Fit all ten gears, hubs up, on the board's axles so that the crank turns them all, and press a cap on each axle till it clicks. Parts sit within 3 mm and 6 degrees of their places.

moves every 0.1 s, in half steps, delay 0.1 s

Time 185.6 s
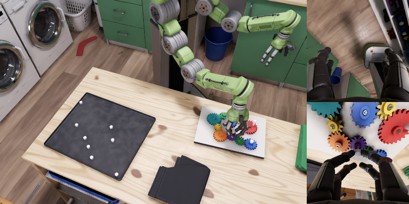C551 R581766417502597474600500506012t518486646i518514646m482511645r482489645e537734491 L662762538500600500414500450126t518574647i518426647m482426647r482574647e602726579

R497508505
R497512505
R498512502
R498512502
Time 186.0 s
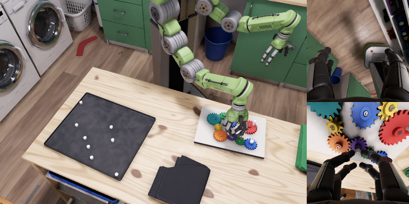C551 R580768417502597474600500506012t518486646i518514646m482511645r482489645e537735492 L662762538500600500414500450126t518574647i518426647m482426647r482574647e602726579

R498508502
hold
R498500500i500497499
hold
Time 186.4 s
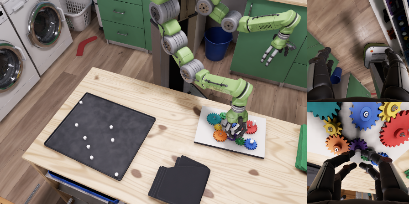C551 R581770417502597474600500506013t518486646i518515646m482511645r482489645e537736492 L662762538500600500414500450126t518574647i518426647m482426647r482574647e602726579

hold
R498500498t500505498i500492497m500495498r500505498
R497504496t500510497i500485494m500488495r500512495
R498508498t500514495i500479491m500483492r500517492
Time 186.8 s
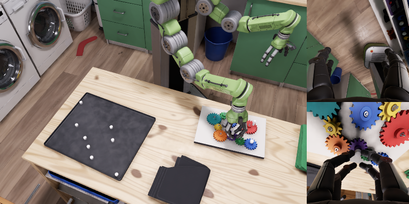C551 R581770417502597474600500506012t518487646i518514646m482509645r482490645e537736492 L662762538500600500414500450126t518574647i518426647m482426647r482574647e602726579

R498512500t500514494i500476489m500484492r500516492
R498516500t500517492i500472486m500481489r500519489
R498518498t500519490i500469483m500477486r500523486
R498516498t500523487i500466480m500474483r500526483
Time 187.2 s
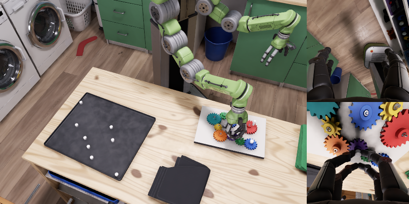C551 R581771417502597474600500506009t518488646i518513645m482505643r482495643e537736492 L662762538500600500414500450126t518574647i518426647m482426647r482574647e602726578

R496514501t500526485i500464478m500470480r500529480
Rt500528482i500461474m500467476r500532476
Rt500528483
hold
